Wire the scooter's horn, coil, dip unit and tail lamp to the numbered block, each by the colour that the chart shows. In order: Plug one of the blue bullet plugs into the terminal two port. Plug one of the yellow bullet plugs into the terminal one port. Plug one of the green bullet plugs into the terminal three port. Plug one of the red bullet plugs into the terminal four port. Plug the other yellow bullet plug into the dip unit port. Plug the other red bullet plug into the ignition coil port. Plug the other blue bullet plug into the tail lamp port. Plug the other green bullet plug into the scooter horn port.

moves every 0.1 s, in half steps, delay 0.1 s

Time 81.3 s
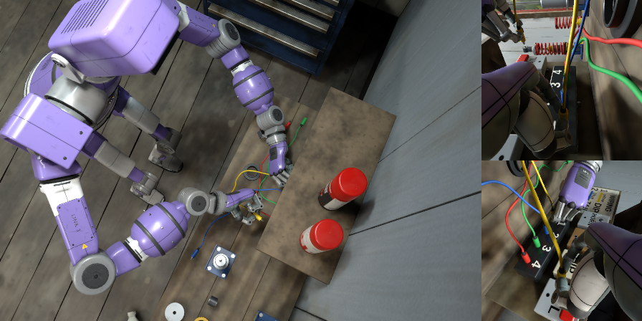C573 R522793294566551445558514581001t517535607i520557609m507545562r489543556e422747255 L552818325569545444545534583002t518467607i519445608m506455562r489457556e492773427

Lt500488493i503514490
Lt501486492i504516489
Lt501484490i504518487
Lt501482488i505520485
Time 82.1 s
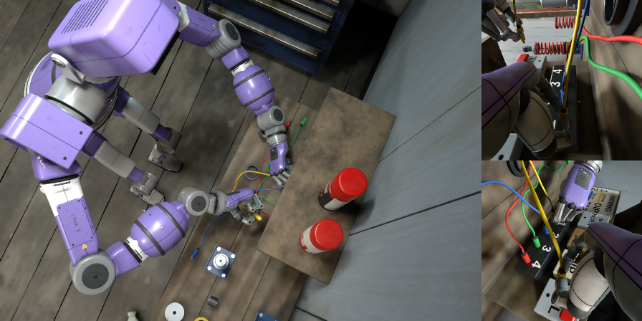C573 R522793294566551445557514581001t517535607i520557609m507545562r489543556e422747255 L553818325569546444545534583002t517466607i519445609m506455562r489457556e492773427

L510498498
L510498498
L512500497
L512500497498500501500
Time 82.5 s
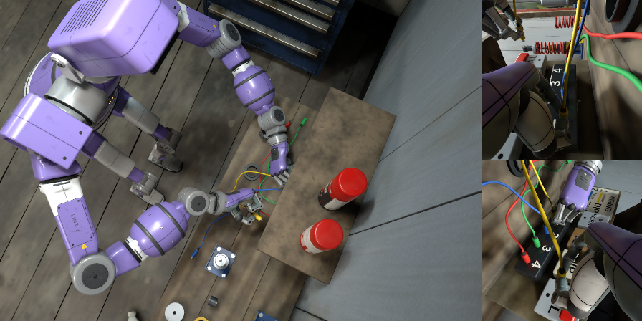C573 R522793294566551445557514581001t517535607i520557609m507545562r489543556e422747255 L553818325569546444545534583002t518466607i519445609m506455562r489457556e493773426

L513498499489500505500
Rt503512494 L513498500484500508500
L513500499496498502500
L513500494515498493500
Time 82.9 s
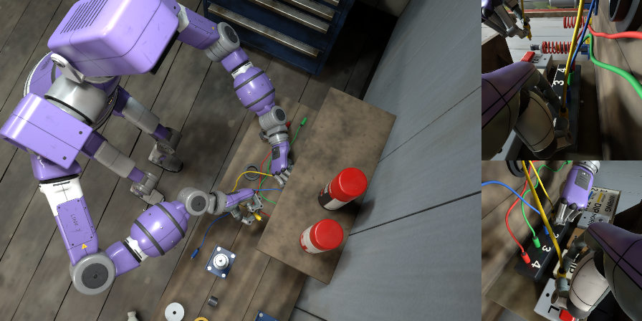C573 R522793294566551445557514581001t518535607i520557609m507545562r489543556e422747255 L553818325567544441544540580002t518466607i519445609m506455562r489457556e492774425

L513498494523500487500
L511498495521500488500
L514498496504498498500
L514498498485498507500
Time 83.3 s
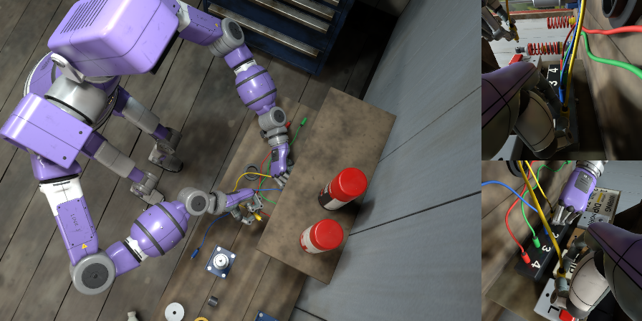C573 R522793294566551444558514581001t518535607i520557609m507545562r489543556e422747255 L554817325570547446546529584002t519466607i519445609m506455562r489457556e495771426

L512500501478500510500
L510500502480500509500
L511500499495500503500
L509500496515498493500
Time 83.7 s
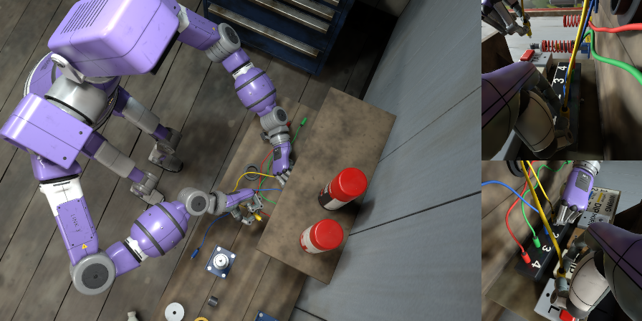C573 R522793294566551445557514581001t518535607i520557609m507545562r489543556e422748255 L555817325567545441544540580002t518466607i519445609m506455562r489457556e492773424

L509500496521498488500
L510500498517500490500
L511500499504500498500
L511500499491498504500
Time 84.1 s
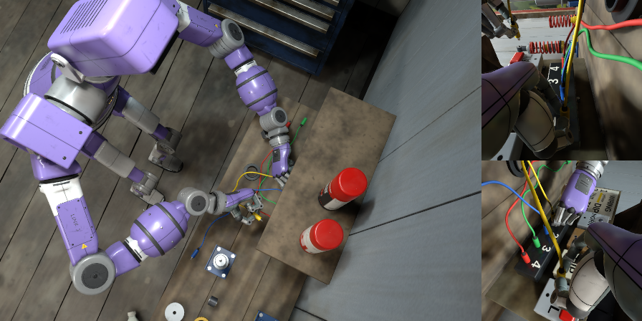C573 R522793294566551444558514581001t518535607i520557609m507545562r489543556e422747255 L555817324569547445546530584001t519466607i519445609m506455562r489457556e495771426

L511500499491498504500
hold
L505500502
L499500503
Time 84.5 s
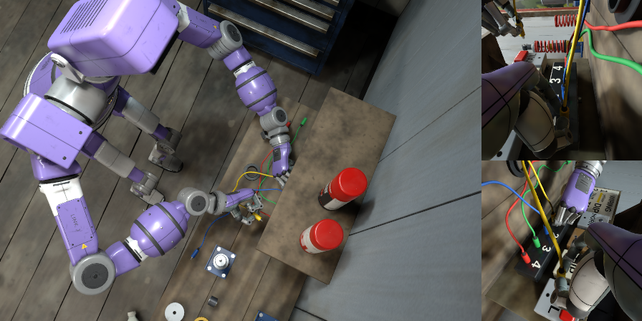C573 R522793294566551445557514581001t518535607i520557609m507545562r489543556e422747255 L555817325569546444545534583001t518466607i519445609m506455562r489457556e494772425

L497502503t500480486i506523481
L495502504t500481487i505522482
Lt500481486
Lt501480485i506523480
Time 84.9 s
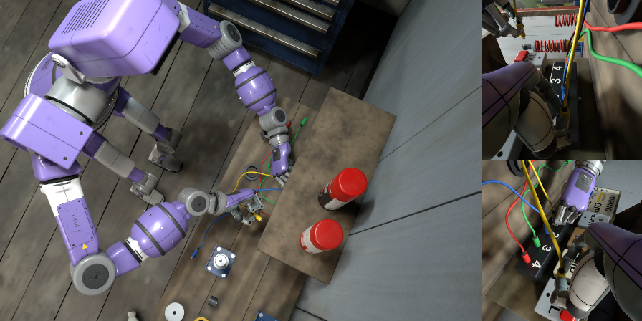C573 R522793294566551445557514581001t518535607i520557609m507545562r489543556e422747255 L554817325569546444545534583001t517466607i519445609m506455562r489457556e493772426

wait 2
L499502503
L501502502t501483491i504519486
Lt500494497i501507496
Lt500501500i500499500
Lt500502500
Lt501503500i500498500
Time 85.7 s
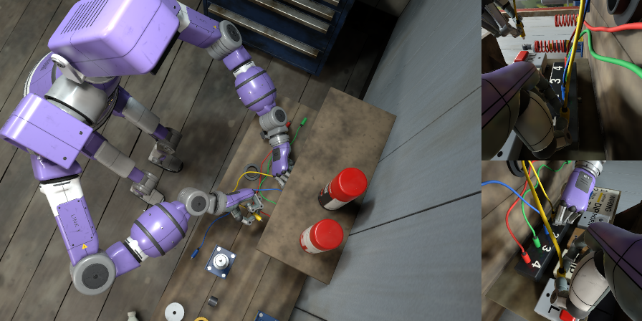C573 R522793294566551445557514581001t518535607i520557609m507545562r489543556e422748255 L554817325569546444545534583002t517466607i518444609m506455562r489457556e493772426

L500500500t500503500i499498500
Lt500505500i499493499m500501502r500501502
Lt500507500i499488498m500502506r500501505
Lt500504500i499491499m500502507
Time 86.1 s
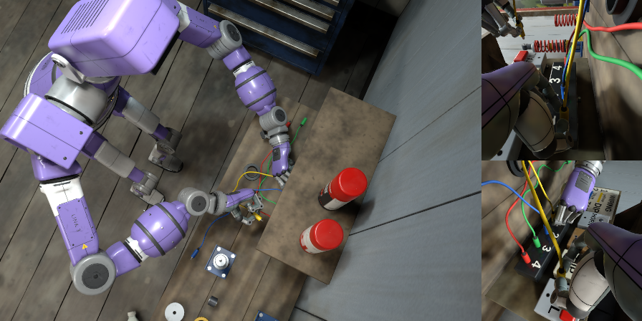C573 R522793294566551445557514581001t518535607i520557609m507545562r489543556e422748255 L554818325569546444545534583009t517471607i518439609m506455564r489457557e493772426

Li500497499m500501507r501501505
Li500501500m500500506r501501505
Lt500499500r500501504
Lr500501503
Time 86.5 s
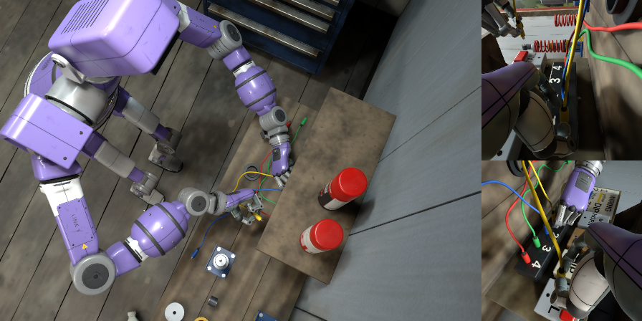C573 R522793294566551445557514581001t518535607i520557609m507545562r489543556e422747255 L554818325569546444545534583014t517474607i517433608m506457572r490459564e493772426

hold
Lm500500501
R503500501 L498498501
R510500508496494502500 L485486507
R522498519495488503500 L470474516
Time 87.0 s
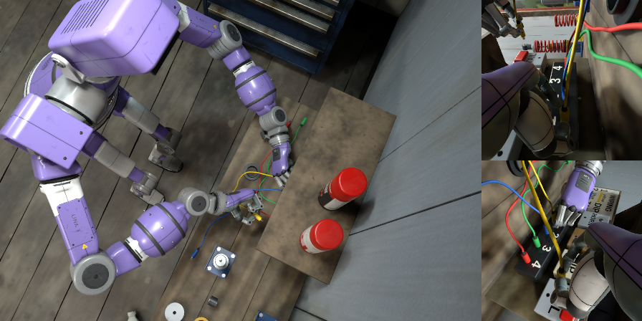C573 R523793294566551445557514581001t518535607i520557609m507545562r489543556e423747255 L554817325569546444545534583013t517473607i517433608m506457574r490460566e493772428

R531494530494484505500 L467472528500494500500
R537496533492480506500 L473478537503486501500
R538494535492480506500t503513493i502487492 L486490542507478501500
R534496531492484506500t502512493i501488492e549472511 L499502547510472502500
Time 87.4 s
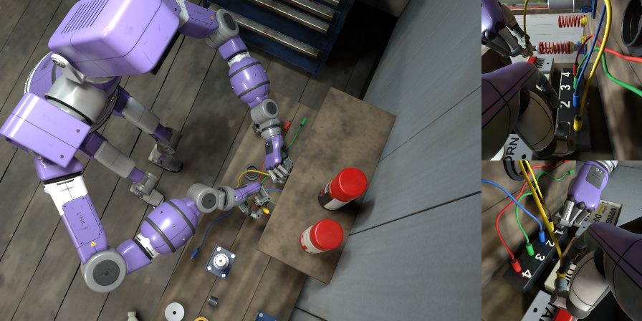C573 R530793301571551451545521587001t518535607i519557609m507545562r489543556e432744257 L548812332573547450538532587013t517473607i517433608m506457574r490460566e488772439

R526496523494486505500t502512493i502489493e539474508 L506506550512468501500
R518496516497490503500t502513492i502488492 L506506550512466501500
R509500509t502513493 L506508550512466501500
R503500503500498500500t502512494i502489494 L506508550512466501500
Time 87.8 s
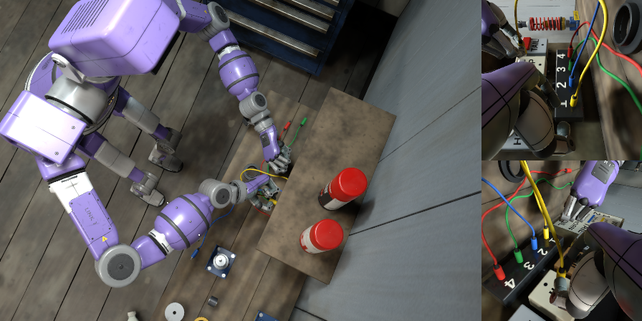C573 R535792306573551455537526589002t519534607i519556608m507545562r489543556e438741259 L549813344581552473515525596013t517473607i517433608m506457574r490460566e480775444

L505508548509466500500
L506508550511466499500
L507508549512466501500e472514497
L508508551512464501500e478512495
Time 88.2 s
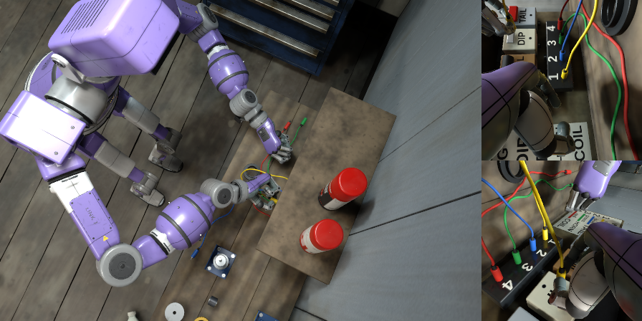C573 R535792306574551456536525590002t519534607i518556608m507545562r489543556e438740259 L551815356584554499491517598013t517473607i517433608m506457574r490460566e472778444

L507508549512464501500e476516491
L507508549512466501500
L507508549512466501500
L509508549512466501500
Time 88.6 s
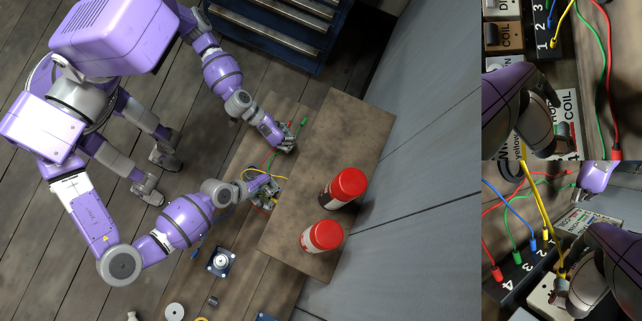C573 R535792306574551455537525590002t519534607i518556608m507545562r489543556e438740259 L552817368581554525465509593013t517473607i517433608m506457574r490460566e468782442

L508510547510468502500
L506508541510472502500
Rt500513493i502489493 L505504531507478501500
L503504521506486499500
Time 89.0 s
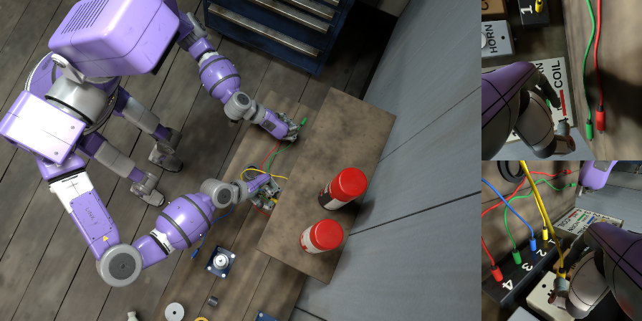C573 R535792306574551455537525590002t519534607i518556608m507545562r489543556e438740259 L554818379572552546445502584013t517473607i517433608m506457574r490460566e465784439

L502502510504492500500
hold
hold
L500500500
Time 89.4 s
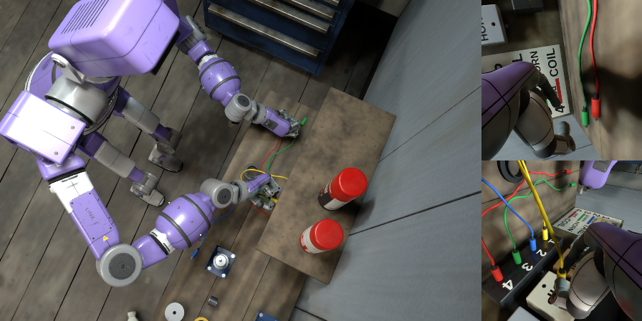C573 R535792306574551455537525590002t518534607i519556608m507545562r489543556e438740259 L554819381569551551441500581013t517473607i517433608m506457574r490460566e465784437

R502502499
R505520497
R511538495
R514536491
R515524493
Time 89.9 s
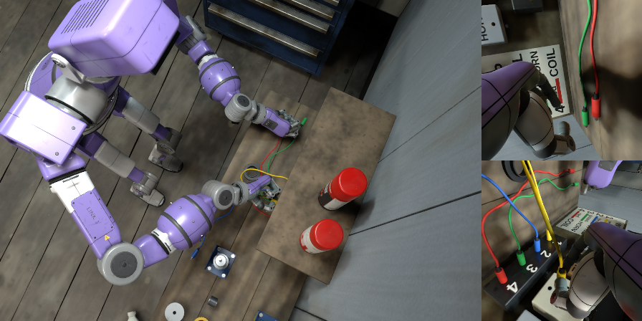C573 R537797305574551455537526589002t518534607i519556608m507545562r489543556e439744261 L554819381569551551441500581013t517473607i517433608m506457574r490460566e465784438

R509512496501500502500
R505504497
R515500493
R522500490
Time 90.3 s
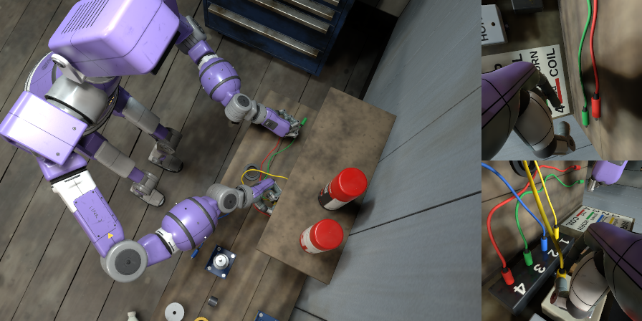C573 R539799304573552456536525590002t518534607i519556608m507545562r489543556e441744262 L554819381569551551441500581013t517473607i517433608m506457574r490460566e465784438

R516500492
Rt501513493i502488493
Rt502516491i503486491
R504500498t502518490i502484489
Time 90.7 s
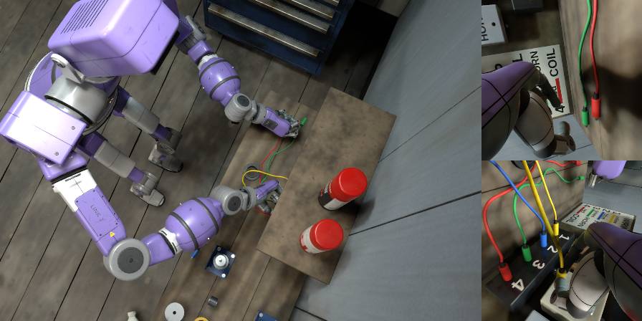C573 R542799303573552455537526590001t518534607i523556608m507545562r489543556e442743262 L554819381569551551441500581013t517473607i517433608m506457574r490460566e465784438

Rt503520488i500482487
R504500498t503522486i503480486
Rt503525483i505479484
hold
